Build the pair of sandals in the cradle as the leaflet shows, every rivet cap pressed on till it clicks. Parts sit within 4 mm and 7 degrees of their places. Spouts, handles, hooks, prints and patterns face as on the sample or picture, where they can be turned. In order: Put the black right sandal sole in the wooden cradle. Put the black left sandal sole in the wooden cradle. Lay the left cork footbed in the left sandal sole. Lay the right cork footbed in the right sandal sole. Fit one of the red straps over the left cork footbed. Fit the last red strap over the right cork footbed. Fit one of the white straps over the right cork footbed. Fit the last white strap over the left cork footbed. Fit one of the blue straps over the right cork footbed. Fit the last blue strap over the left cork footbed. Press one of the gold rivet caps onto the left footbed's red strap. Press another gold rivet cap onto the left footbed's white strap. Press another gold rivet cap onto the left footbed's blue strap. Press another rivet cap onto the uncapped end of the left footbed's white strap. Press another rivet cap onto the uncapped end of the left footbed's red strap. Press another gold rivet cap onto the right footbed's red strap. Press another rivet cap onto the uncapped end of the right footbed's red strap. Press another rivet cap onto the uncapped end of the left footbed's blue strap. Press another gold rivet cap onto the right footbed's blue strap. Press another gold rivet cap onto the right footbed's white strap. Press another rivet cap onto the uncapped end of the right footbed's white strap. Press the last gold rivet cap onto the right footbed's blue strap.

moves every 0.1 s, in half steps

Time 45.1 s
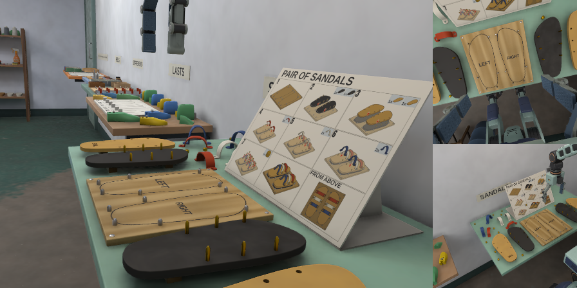C513 R472498414500600500544500410138e397389391

hold
B503502500
B511509499
B522517498
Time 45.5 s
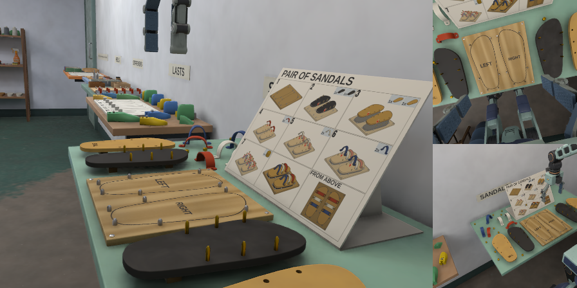C513 R474498417501600501544500410138e398389393

B532524497
B538528496
B539529496
B537528497
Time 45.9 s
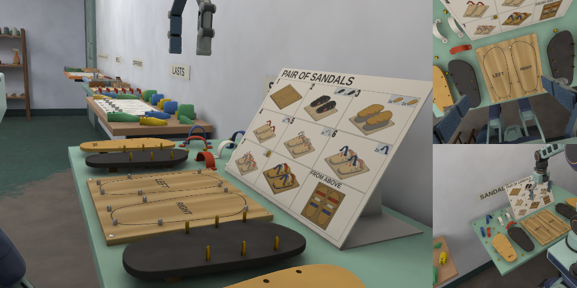C513 R484498434500600500543500410138e407389410

B532524497
B524518498
B513510499
hold
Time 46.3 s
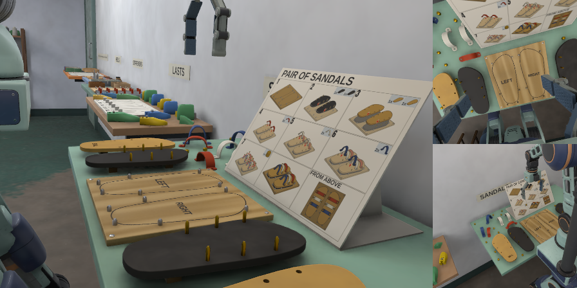C513 R490498444500600500543500410138e413389422

hold
hold
hold
hold
hold
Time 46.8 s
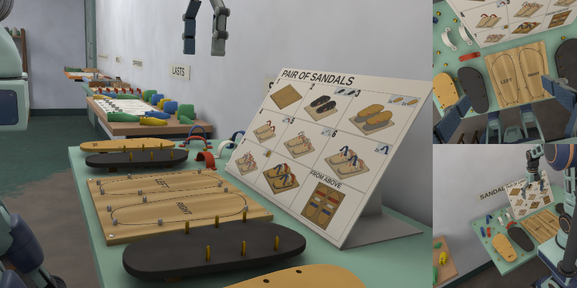C513 R489498443500600500543500410138e413389422

R483522513
R466548527
R453564536
R449572542
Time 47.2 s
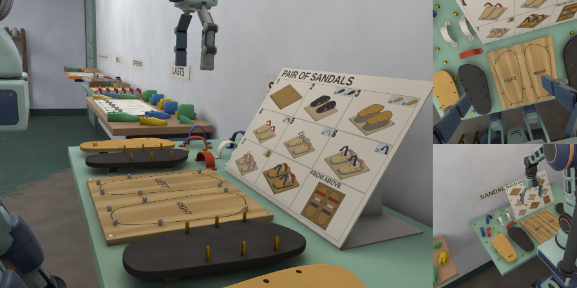C513 R483507448500600500542500409138e413389423

R445576545
R443578545
R443578543
R445576543
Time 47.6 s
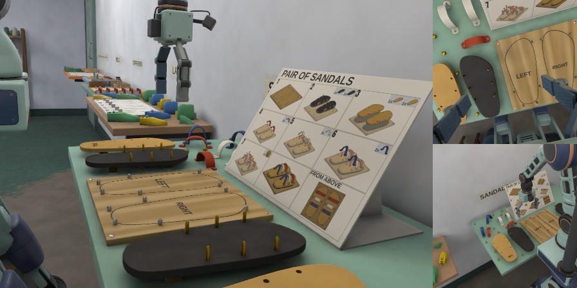C513 R472522457500600500543500409138e418391428

R447574542
R445574543
R443576543
R445574543
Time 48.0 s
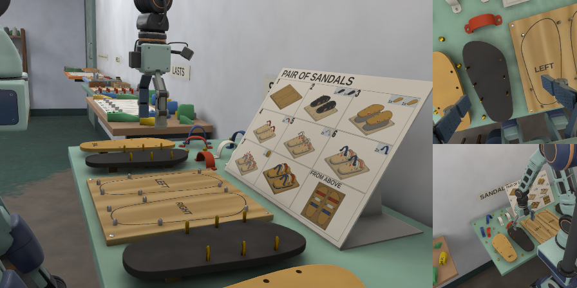C513 R458542468500600500542500409138e425396439

R454564538
R464550528
R481526515502502500500
R493508504
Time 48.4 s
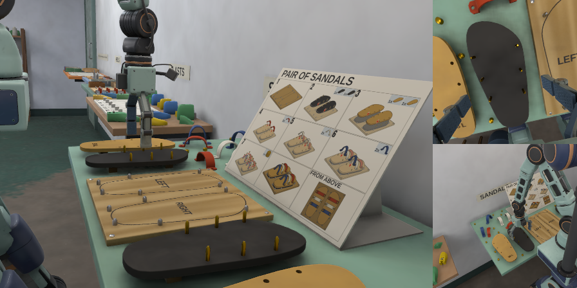C513 R450553474501600500542500409138e428401450

hold
hold
R500512500500500500486
R500526500
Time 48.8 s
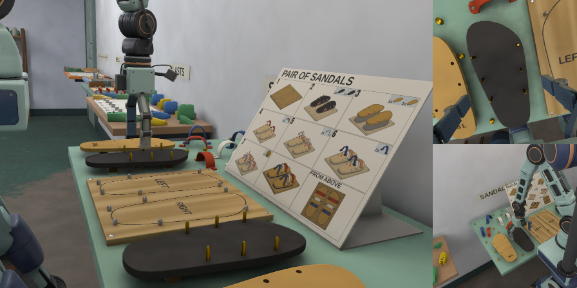C513 R450553474501600501542500409138e429402450

R500532500
R500530500
R500526500
R500520500
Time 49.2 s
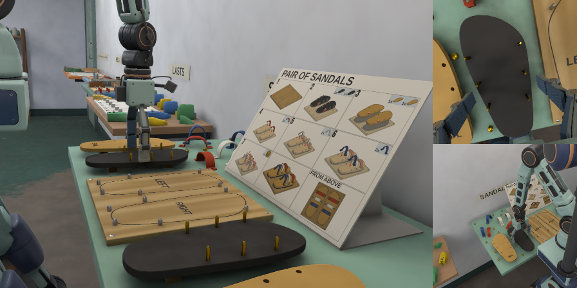C513 R450560474500600500542500409124e433406455

R500510500
hold
hold
R500500500500500500477
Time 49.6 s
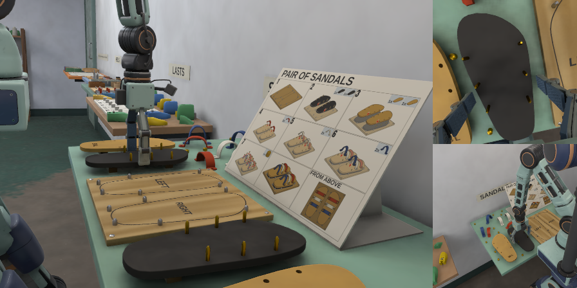C513 R450562474501600501542500409124e433407456

hold
hold
hold
hold
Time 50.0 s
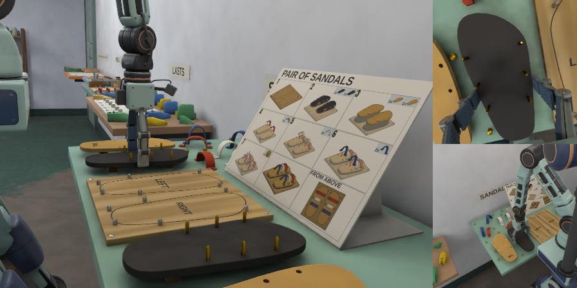C513 R450562474501600501542500409106e434407456

hold
R501496498500500500493
R506472490500500500504
R511448479
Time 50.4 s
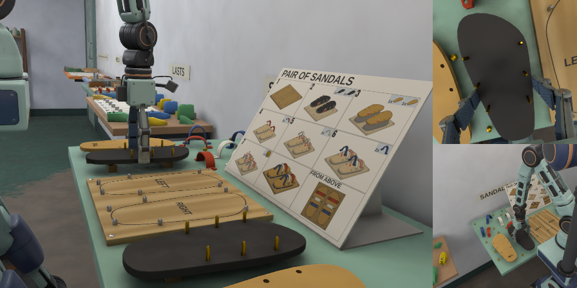C513 R451559473500600501542500409106e433405453

R523448453
R535464427
R544486413
R546500410
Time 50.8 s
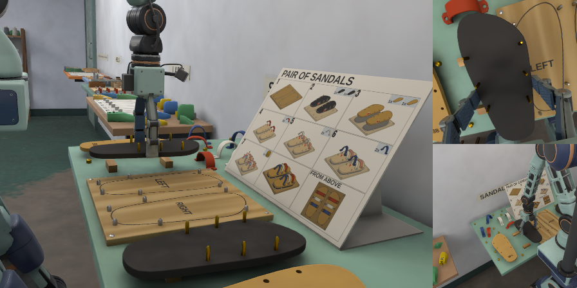C513 R459552456500600501542501409106e433400439

R546508410
R546510410
R546512410
R546512410
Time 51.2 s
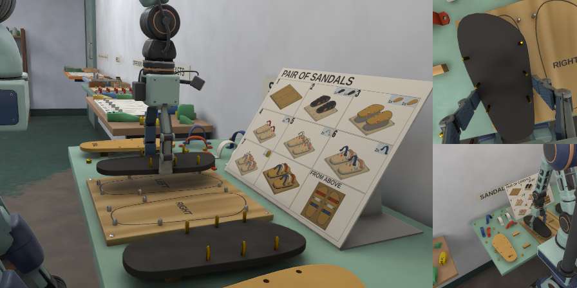C513 R469554436500600501542501409106e441401426

R546510410
R546510410
R544510411
R544510413
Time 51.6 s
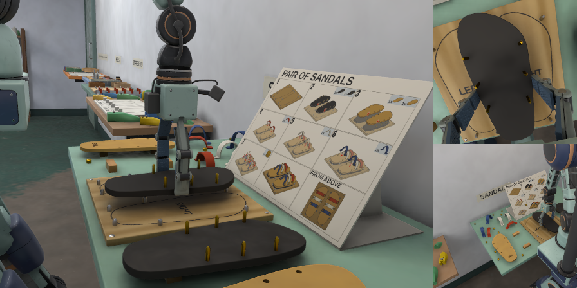C513 R479557416500600501542501409106e446405412

R538508422
R530506441
R517502469
R506500490
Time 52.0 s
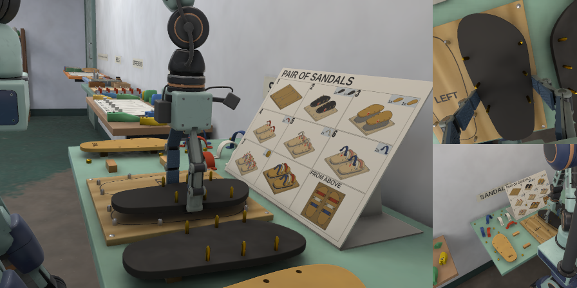C513 R485558405500600501542500409106e449408403

hold
hold
hold
R496502501
R494506501
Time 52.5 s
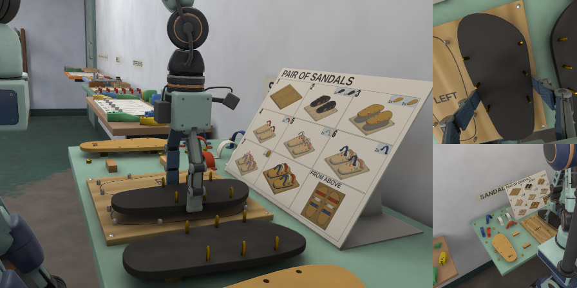C513 R485558405501600500542500409106e449408403

R496508501
R500508500
R502508500
R500506500
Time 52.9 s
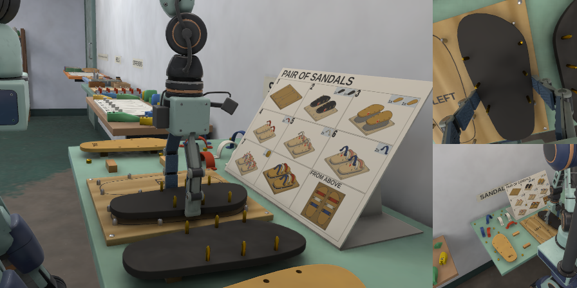C513 R484561405501600500542500409106e451409403

R500506500
R500508500
R500508500
R500508500
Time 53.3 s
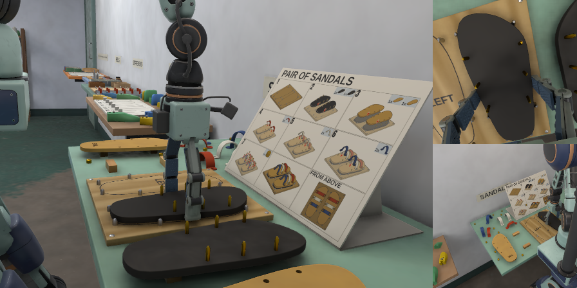C513 R484563405501600500542500409106e452411404

hold
hold
R500502500500500500514
hold
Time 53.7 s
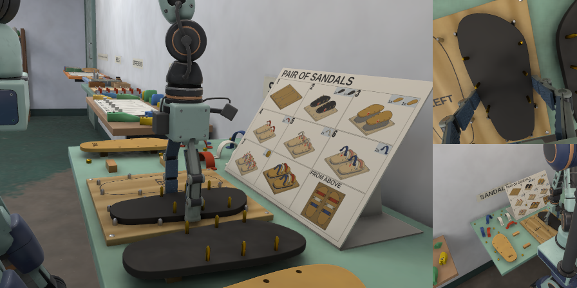C513 R484563405501600500542500409108e453411403

hold
hold
R500496500
R500476500
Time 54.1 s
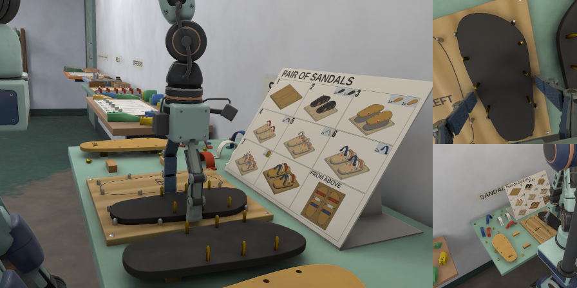C513 R484563405501600500542500409120e453411404

R500452498
R501428489
R509420477
R521440451
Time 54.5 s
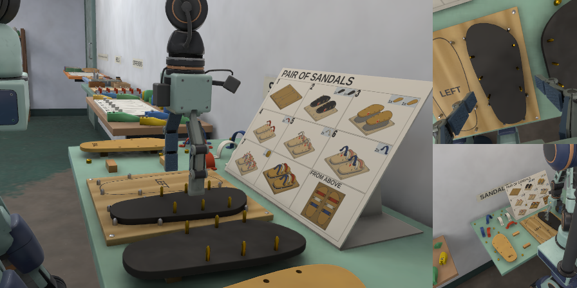C513 R485549403501600500542500409120e441402402

R531468426500500502504
R535498411
R537518408
R535528409
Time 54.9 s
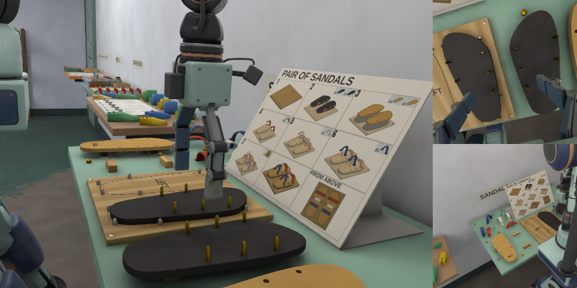C513 R492547385500600501542501409124e442405392

R534530413
R529526427498500499500
R524520440
R513510468
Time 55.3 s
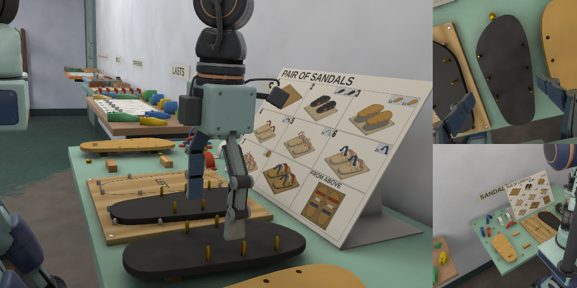C513 R499552368500600500542500409124e447413383

R503504489
hold
hold
R499512502
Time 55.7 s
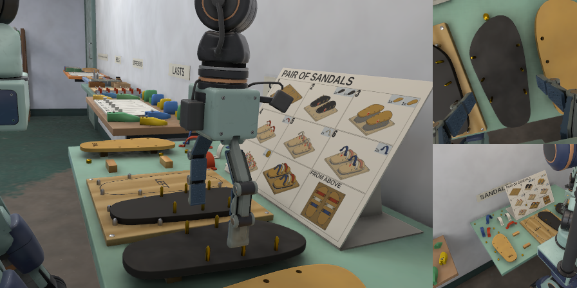C513 R499553367500600500542500409124e447414382

R498524500
R500530500
R502530500
R500528500
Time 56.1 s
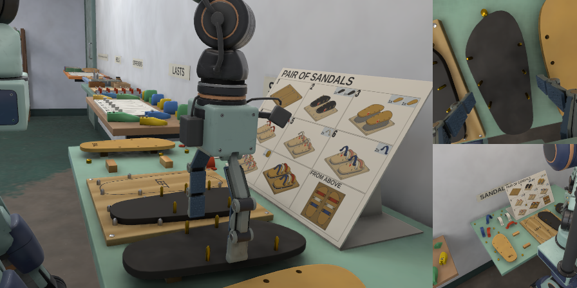C513 R499559367500600500542500409124e450417381

R500520500
R500510500
hold
hold
R498500500500500500477
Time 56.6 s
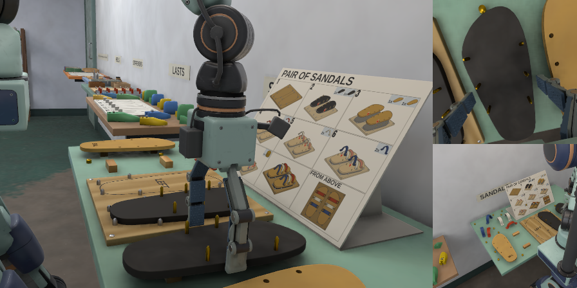C513 R499562367500600500542500409124e452419381

hold
hold
hold
R500500500
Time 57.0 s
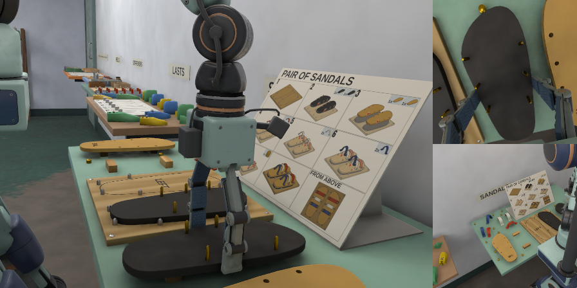C513 R499562367501600500541500409106e452419381

R500500500
R500496502
R498472507500500500494
R492446518
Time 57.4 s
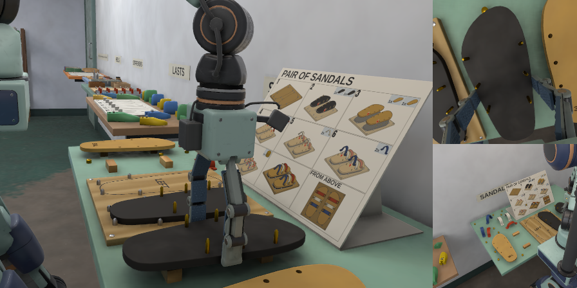C513 R498558368500600500541500409105e450417382

R482436544
R472444571
R466462585
R463476590
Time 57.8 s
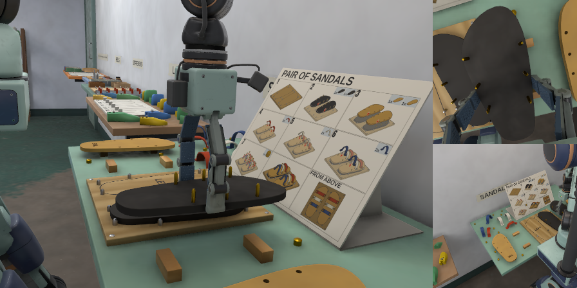C513 R492547384501600499541499409105e443406392

R463484592
R461488592
R461488592
R461488592
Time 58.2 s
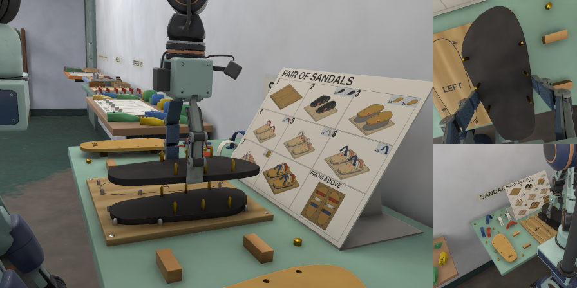C513 R483545405501600499541499409105e438400403

R461488592
R461490592
R461496592
R463506590
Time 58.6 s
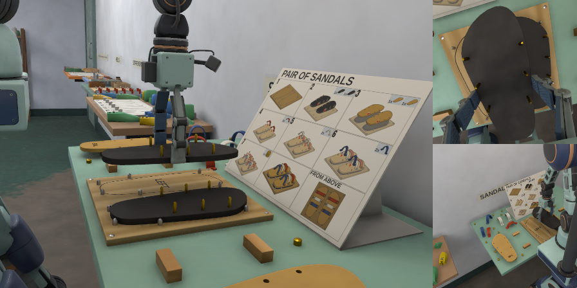C513 R475544425501600499541499409105e434397415

R467532581
R471554567
R483564539
R492560518
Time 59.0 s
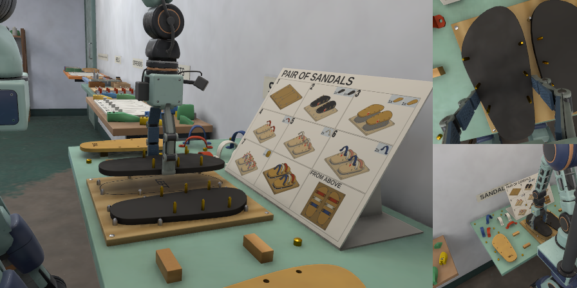C513 R470556437500600500542500409105e441402425

R497534505
R498510500
hold
hold
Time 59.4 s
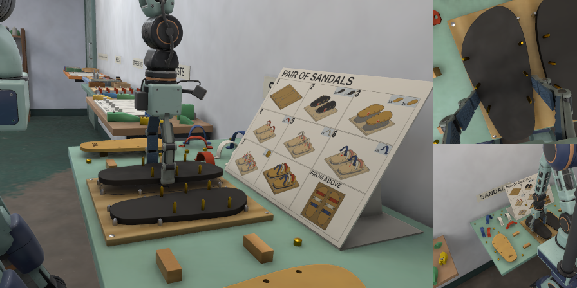C513 R469559438500600500542500409105e445405427

hold
R501502498
R501508498
R500510500
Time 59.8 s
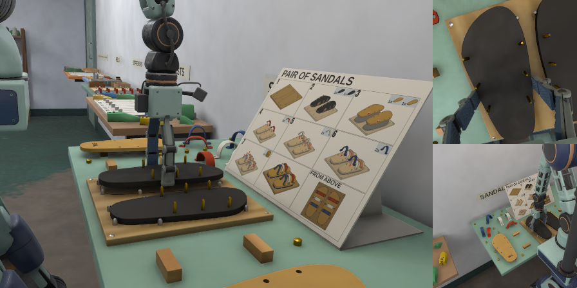C513 R470560437500600500541500409105e446406427

R500508500
R500508500
R500510500
R500510500
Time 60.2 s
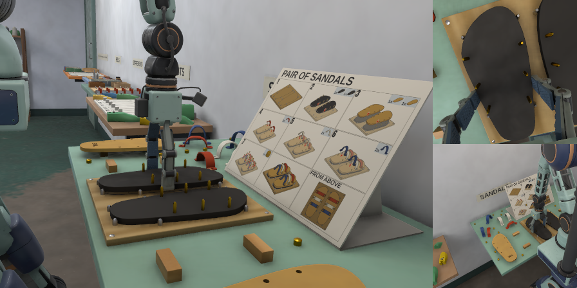C513 R470562438500600500541500409105e448407428

R500508500
R500504500
hold
hold
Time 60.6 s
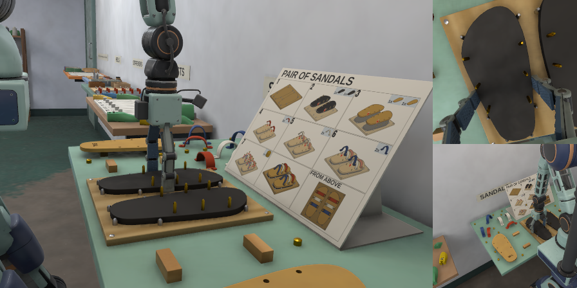C513 R470563438500600500542500409105e449408429

R500502500500500500514
hold
hold
hold
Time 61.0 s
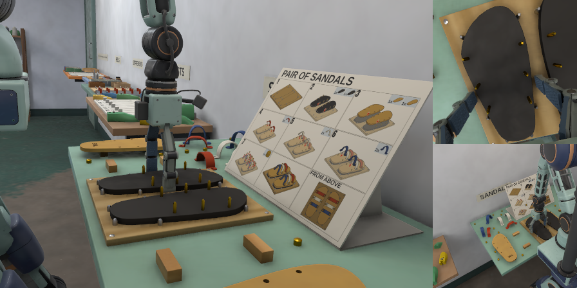C513 R470564438500600500542500409120e449408429

R500486500
R500462500
R495436505
R491416515e425446471
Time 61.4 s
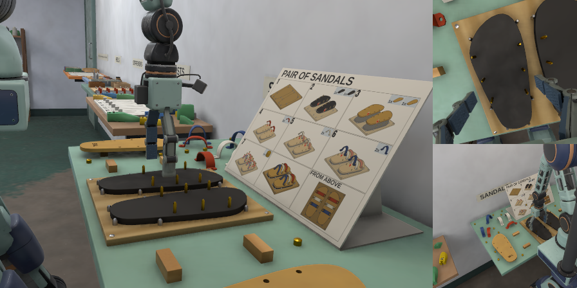C513 R469553438501600500542500409120e442403426

R482422535e424454484
R469446564
R457476585500500500503
R455500592
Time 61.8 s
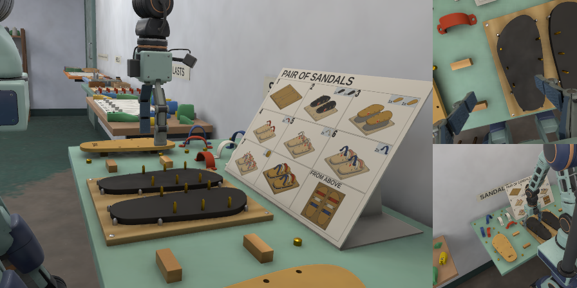C513 R462543453501600500541499409122e429395428

R454514594
R454518594
R453518592
R455520592
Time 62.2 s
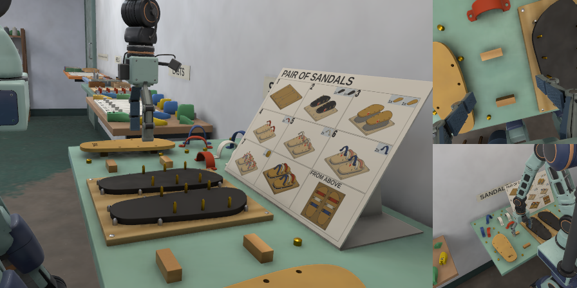C513 R451547474501600499541499409123e427398442

R455520592
R455520592
R455518592
R454518590502498501500
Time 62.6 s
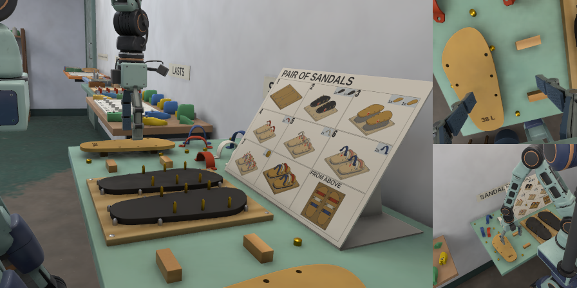C513 R441551494501600500542499409123e424403456

R459518583
R464516571
R475510548
R490504519
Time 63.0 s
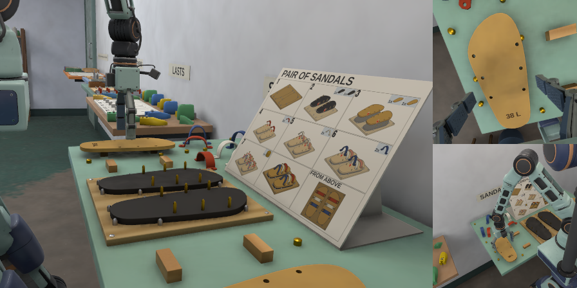C513 R434554507500600500542500409123e421408466

R500500502
hold
hold
R502510500
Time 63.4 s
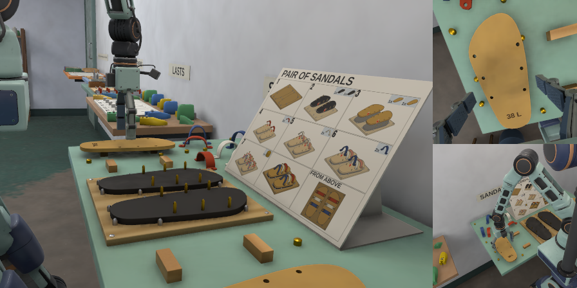C513 R434555507500600501542501409123e421408466

R502520500
R502526500
R502526500
R502522500
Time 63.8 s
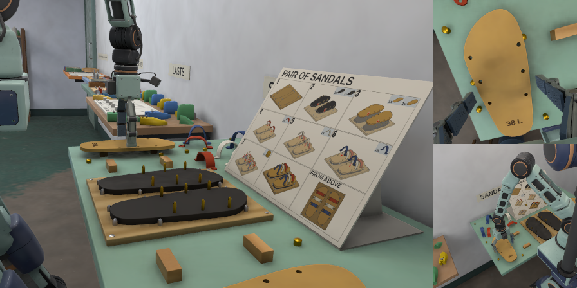C513 R435560507500600500542500409123e423411469

R500516500
R498508500
R500504500
hold
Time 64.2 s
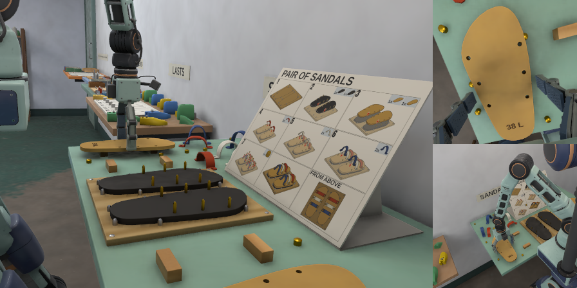C513 R435562507500600501542501409123e423413471

R500500500500502500480
hold
R500500500500500500500
hold
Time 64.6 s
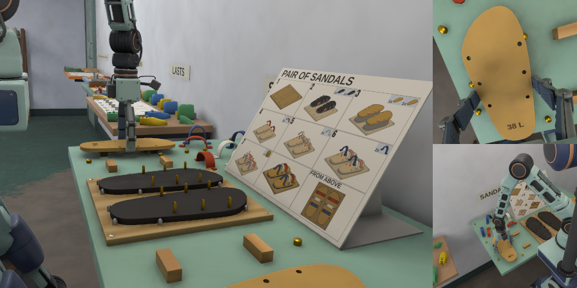C513 R435562507500600501542501409106e423413471

R500500500
hold
hold
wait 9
R504472491
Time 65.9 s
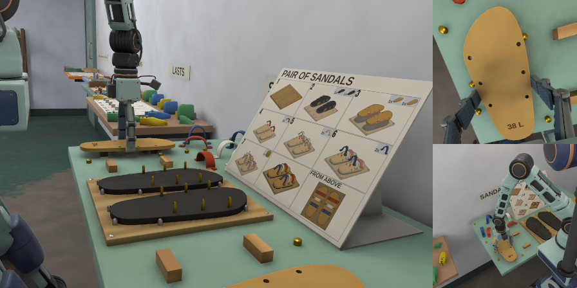C513 R435562507500600501542501409103e423412471

R511444479
R525440452
R537454427
R544474413
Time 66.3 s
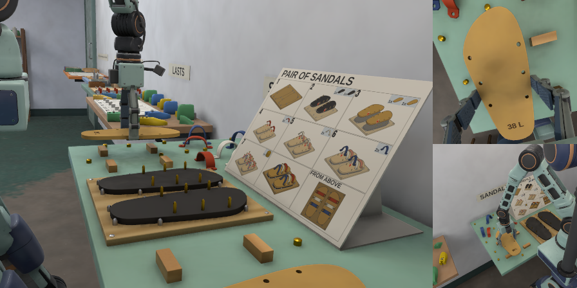C513 R440550497500600501542501409103e423403458

R545488408
R546496406
R548498403
R548498403
